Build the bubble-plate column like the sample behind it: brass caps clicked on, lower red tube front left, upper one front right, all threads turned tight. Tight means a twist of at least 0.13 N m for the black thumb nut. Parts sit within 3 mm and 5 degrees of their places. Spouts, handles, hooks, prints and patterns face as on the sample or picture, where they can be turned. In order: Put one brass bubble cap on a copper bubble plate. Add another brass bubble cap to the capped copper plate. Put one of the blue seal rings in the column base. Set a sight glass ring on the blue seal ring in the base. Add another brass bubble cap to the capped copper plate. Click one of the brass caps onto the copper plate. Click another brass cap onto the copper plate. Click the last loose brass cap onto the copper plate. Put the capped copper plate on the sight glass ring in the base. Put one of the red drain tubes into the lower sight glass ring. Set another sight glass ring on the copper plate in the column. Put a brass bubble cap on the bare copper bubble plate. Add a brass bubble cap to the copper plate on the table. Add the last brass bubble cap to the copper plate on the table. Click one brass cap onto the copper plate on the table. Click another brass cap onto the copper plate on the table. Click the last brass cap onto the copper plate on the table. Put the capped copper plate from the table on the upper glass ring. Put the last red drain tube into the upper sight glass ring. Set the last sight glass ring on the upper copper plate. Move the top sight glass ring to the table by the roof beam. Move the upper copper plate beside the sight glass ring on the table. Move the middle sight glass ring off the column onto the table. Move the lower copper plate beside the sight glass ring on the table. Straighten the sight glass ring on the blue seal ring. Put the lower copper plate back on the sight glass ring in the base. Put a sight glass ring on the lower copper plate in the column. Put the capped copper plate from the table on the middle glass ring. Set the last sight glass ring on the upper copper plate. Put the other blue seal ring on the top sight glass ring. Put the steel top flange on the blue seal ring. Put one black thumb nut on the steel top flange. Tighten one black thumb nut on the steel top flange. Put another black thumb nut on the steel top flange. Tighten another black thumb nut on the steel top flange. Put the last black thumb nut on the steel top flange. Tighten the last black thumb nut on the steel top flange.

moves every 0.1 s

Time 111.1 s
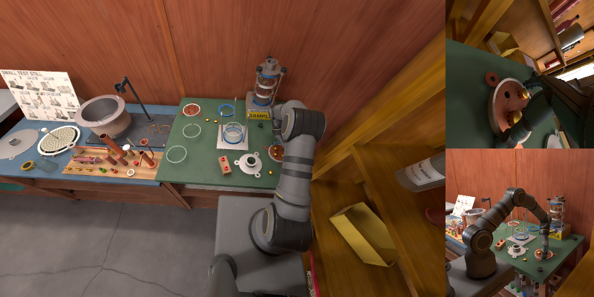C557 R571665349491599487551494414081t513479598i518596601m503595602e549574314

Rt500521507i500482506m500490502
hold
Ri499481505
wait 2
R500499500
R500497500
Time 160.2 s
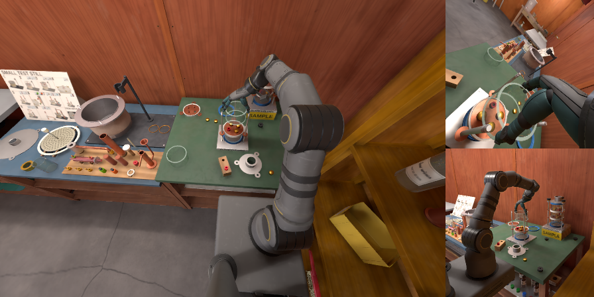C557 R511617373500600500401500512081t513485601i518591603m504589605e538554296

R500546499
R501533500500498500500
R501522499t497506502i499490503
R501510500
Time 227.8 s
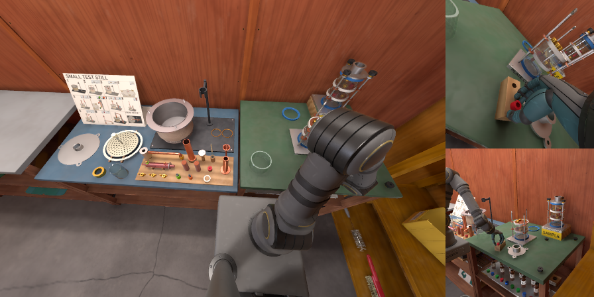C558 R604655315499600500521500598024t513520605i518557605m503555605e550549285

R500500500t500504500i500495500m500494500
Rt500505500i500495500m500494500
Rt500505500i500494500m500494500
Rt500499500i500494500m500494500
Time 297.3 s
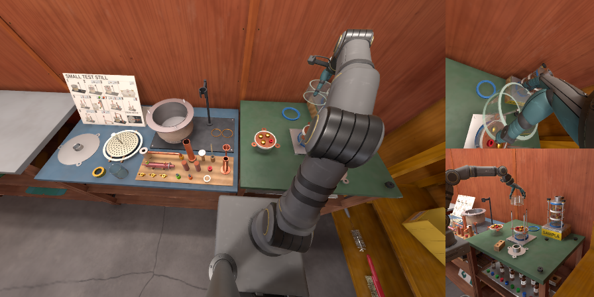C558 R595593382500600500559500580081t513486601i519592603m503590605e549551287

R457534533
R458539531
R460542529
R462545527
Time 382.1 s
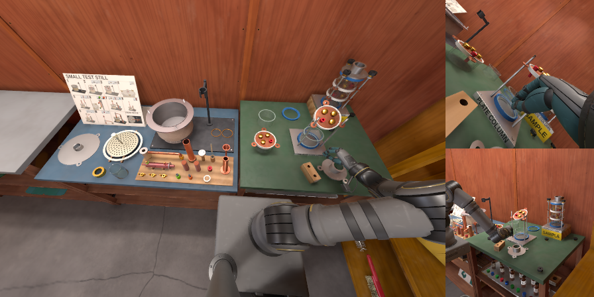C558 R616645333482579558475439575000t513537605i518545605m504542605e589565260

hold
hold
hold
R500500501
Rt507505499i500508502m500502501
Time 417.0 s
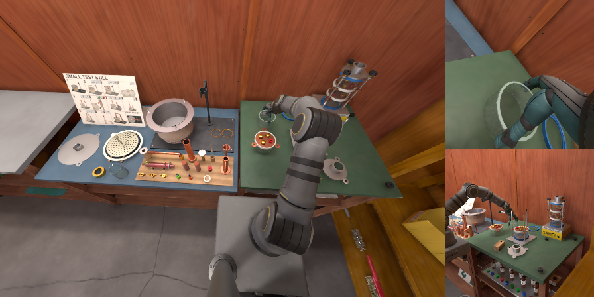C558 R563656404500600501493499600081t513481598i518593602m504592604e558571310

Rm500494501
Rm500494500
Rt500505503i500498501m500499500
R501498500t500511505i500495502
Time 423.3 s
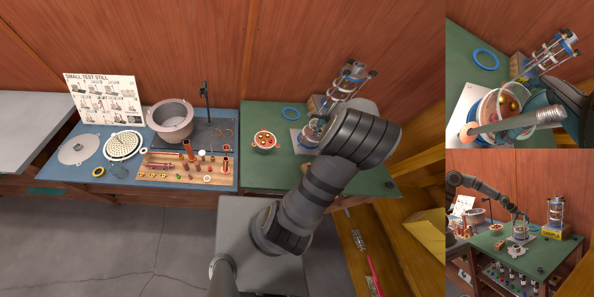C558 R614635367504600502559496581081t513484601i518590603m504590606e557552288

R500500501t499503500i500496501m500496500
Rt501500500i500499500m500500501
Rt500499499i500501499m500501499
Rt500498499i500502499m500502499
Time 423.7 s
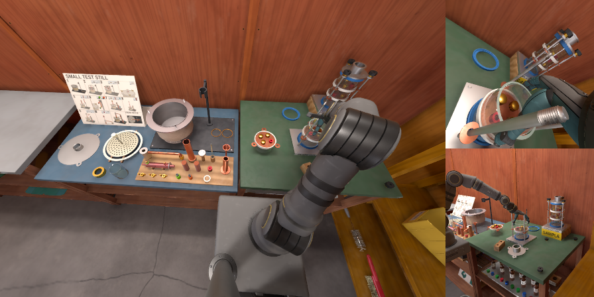C558 R614635367504600502559496581081t513483600i518591602m504591606e557552288

Rt499498499i500503499m500502498
Rt499497498i500503498m500503498
Rt499494496i500508495m500511493
Rt500495497
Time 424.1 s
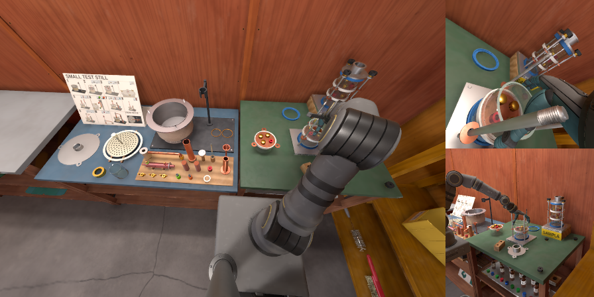C558 R614635367504600502559496581081t512478597i518597599m504598601e557552288

Rt500497498i500506497
Ri500503498
R500497500
R500492500m499500499
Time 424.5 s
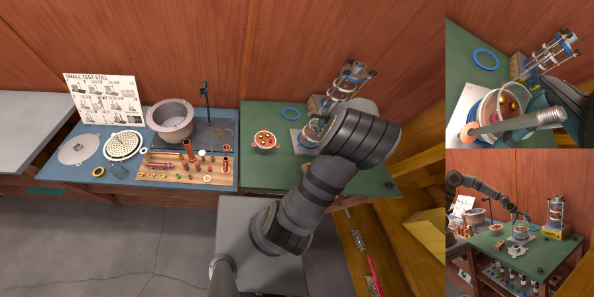C558 R614634367504600502559496581081t512476596i518601596m504603598e557552288

R500486500
R500483500
R500483500
R500487500
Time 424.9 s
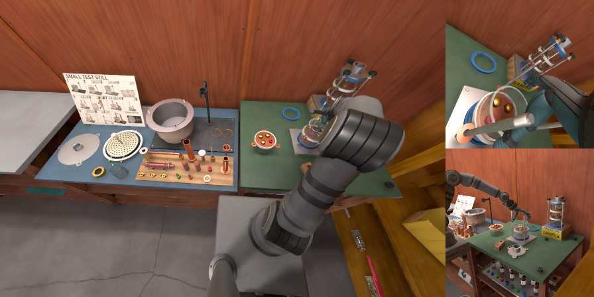C558 R614629367504600502559496581081t512476596i518601596m503603597e556551286

R500492500
hold
R500498501
hold
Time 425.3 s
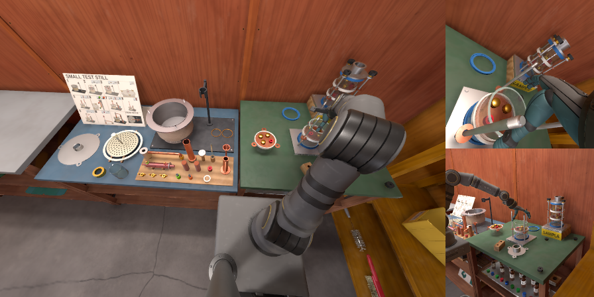C558 R614627367504600502559496581081t512476596i518601596m503603597e555551285

hold
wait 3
R501491500t500505503i499496503m500495504
R500481500t500511506i499491506m500489507
R499465499500499500500t500511506i500490507m500488507
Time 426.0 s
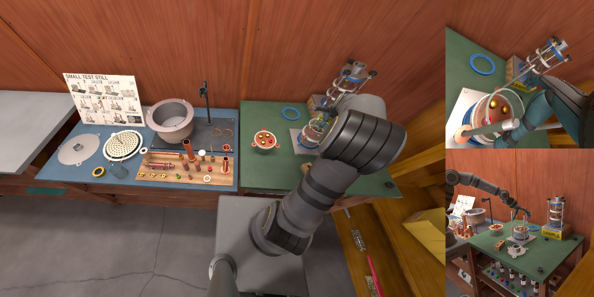C558 R614625367504600502559496581081t512480598i518598599m503598601e555550284

R496455498500498500500i500489506m500488504
R490448496500496500500t500506503i500494503m500495502
R481450494500494500500i500494502m500496501
R467461492499491501500t500505502
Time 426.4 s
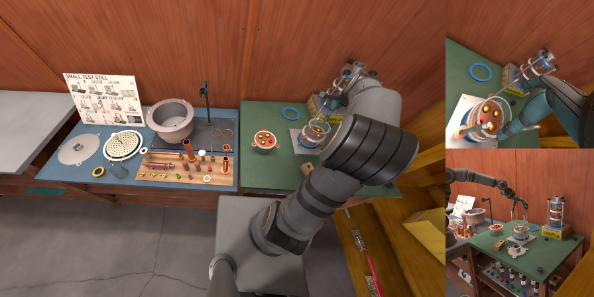C558 R611608366504600503555495583081t512489603i518588604m503588605e552547278

R455476492499490501500t501502500i500499500m500498500
R445493492499491501500t501509502i500495501m500495500
R440506493500493501500t500499500i500499501m501500500
R439517494499495501500t500499500m500501500
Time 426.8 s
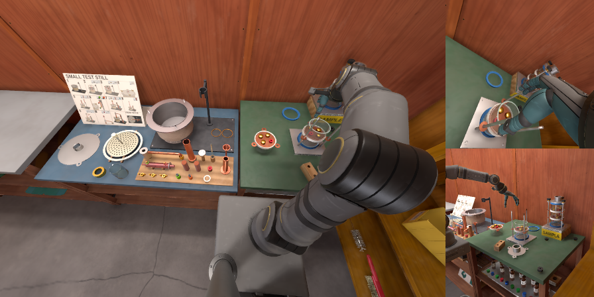C558 R593603363503600503546496589077t513495605i518584605m503584605e546545269

R440524495499497502500i500502500m500502500
R442529497499500501500
R445534498500502501500
R448539499500504501500
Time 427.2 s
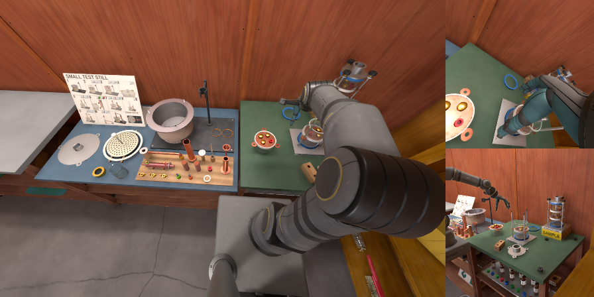C558 R574611361502600502544497590081t513492604i518586605m503586605e542544263

R453544499499506501500
R461548500499507501500
R469550500500507501500
R480547501500505501500
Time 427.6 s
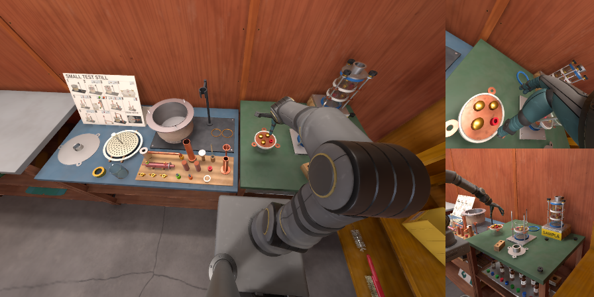C558 R558627361502600501550498586081t513492604i518586605m503586605e542544268

R488540500500504501500
R495530501500502501500
R498520500
R500511500
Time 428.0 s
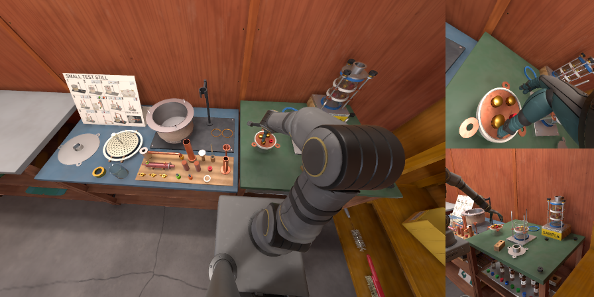C558 R554641361501600501554499584081t513492604i518586605m503586605e542546275

hold
hold
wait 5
R501500501
R502500501
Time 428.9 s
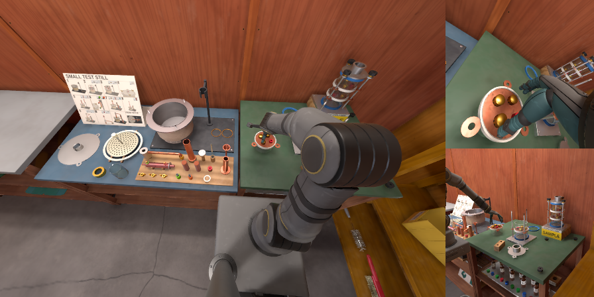C558 R554642361501600501554498584081t513492604i518586605m503586605e542546276

hold
hold
hold
R501505501
R501510501
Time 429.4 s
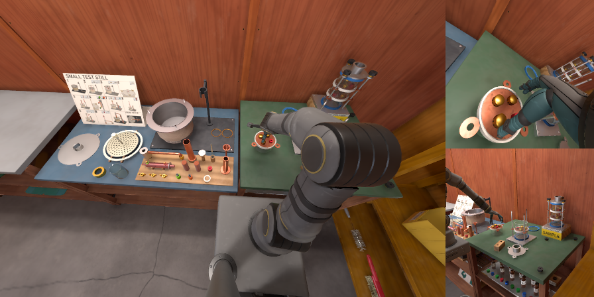C558 R554643361501600501554498584081t513492604i518586605m503586605e543546276

R501513501
R500513500
R500511500
R500509500
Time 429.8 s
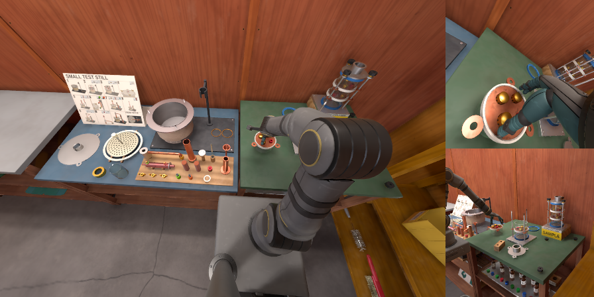C558 R554647361501600501554499584081t513492604i518586605m503586605e543547280

R501505501
hold
hold
hold
R501501500t500506500i500496500m500495500
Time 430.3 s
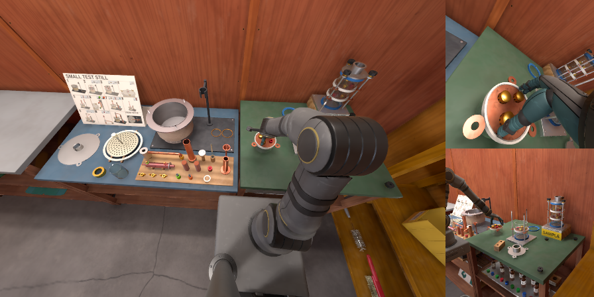C558 R554649361501600501554498584081t513492604i518586605m503586605e543547281

R501502500
R500503500t500504500i500496500m500495500
R500503500t500498500i500496500m500495500
Ri500495500m500495500
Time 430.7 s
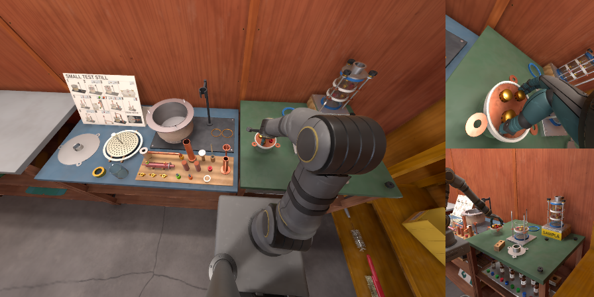C558 R554650361501600501554498584072t513495604i518580605m503580605e543548281

Ri500501500m500495500
Rm500495500
Rt500506501i500498500m500499500
Rt500512502i500492501m500498500
Rt500520502i500487501m500496500
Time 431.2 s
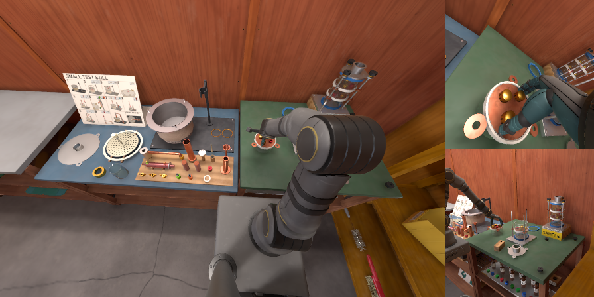C558 R554650361501600501554499584070t513496605i518579606m503578605e543548281

Rt500522501i500487500m500493499
Rt500520501i499488500m500492499
hold
Rm501491500
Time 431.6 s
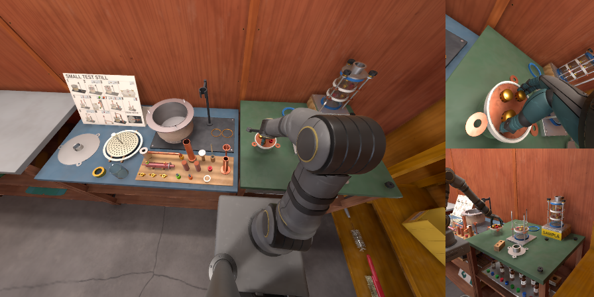C558 R554650361501600501554499584067t513498605i519577606m503578605e543548281

R501498501
R501495501
R501490501
R500485500
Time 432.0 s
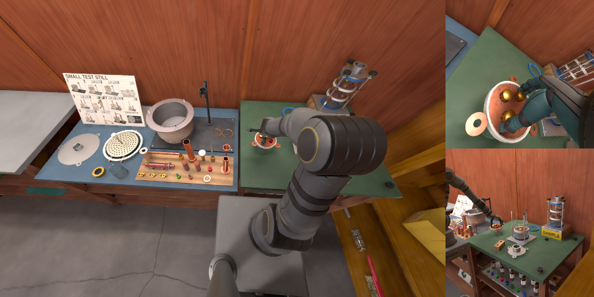C558 R554649361501600501554499584067t513498605i518577606m503578605e543547281

R500482500
R500480500
R500482500
R500485500
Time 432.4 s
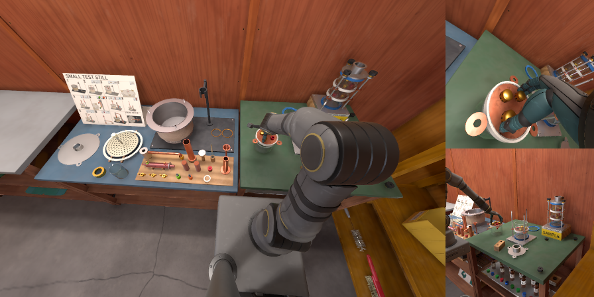C558 R554642361501600501554498584067t513498605i518577606m503578605e542546276

hold
R501495500m502491499
R501498500
Ri498488500
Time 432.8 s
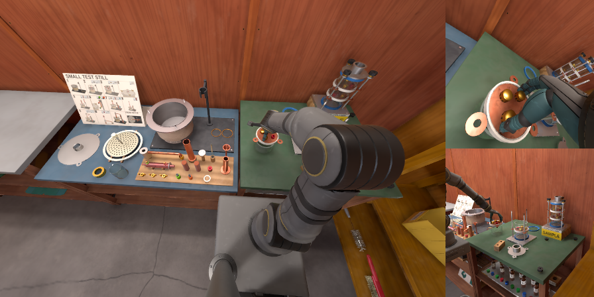C558 R554640361501600501554498584067t513498605i519577606m503578605e542546275

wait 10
Rt500518501
hold
hold
hold
hold
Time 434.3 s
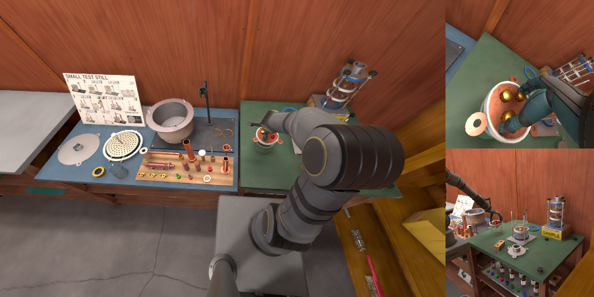C558 R554641361501600501554499584067t513498605i518577606m503578605e542546275

hold
hold
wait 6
R501490500
R502480499
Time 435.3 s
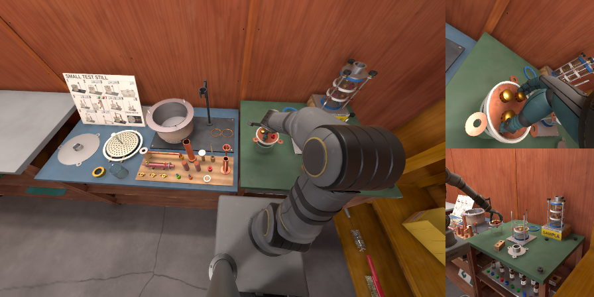C558 R554639361501600501554499584067t513498605i518577606m503578605e542546275

R506465498
R510454497500501501500
R518446495
R526444492500502500500
